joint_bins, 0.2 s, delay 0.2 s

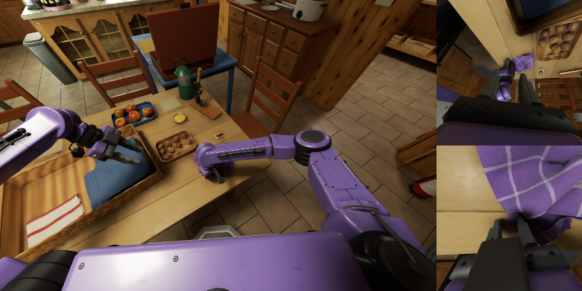R joints 76 16 75 97 -82 -91 72, 412 8 14, 4 -4 -100, 64 -76 6, 36. L joints 139 90 44 121 -31 -89 -36, 399 267 249, 0 -58 -82, 100 0 0, 41. Torso joints 745. Base. Camera 121 -4 689, 57 -4 -82, -6 -100 0

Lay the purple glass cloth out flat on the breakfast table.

128 129 128 128 128 129 126 56 128 128 128 128 128 128 128 112 128 128 128 128
